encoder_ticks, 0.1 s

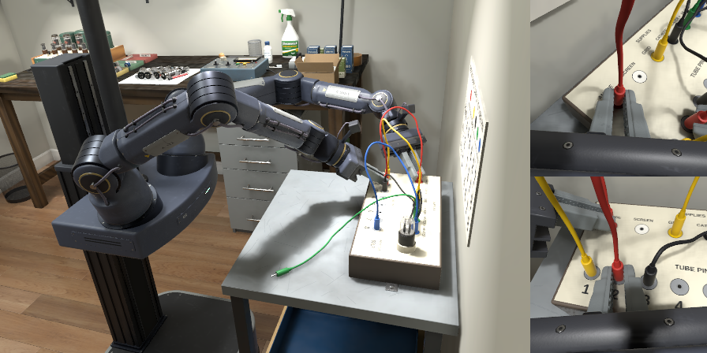R joints -15 66 22 80 57 -37 101, 671 95 918, 80 21 -56, 26 -97 1, 11. L joints 28 78 66 48 137 -47 -56, 755 136 920, 47 -66 -58, -81 -58 -1, 10. Torso joints 506. Base. Camera 763 -962 1492, -32 82 -47, 94 32 -9
1883,2795,2296,2957,2698,1628,3197,11,2371,2937,2803,2591,3612,1510,1414,10,506,0,0,2048

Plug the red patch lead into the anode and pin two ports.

1880,2791,2295,2955,2725,1633,3176,22,2367,2931,2794,2594,3606,1506,1426,22,504,0,0,2048
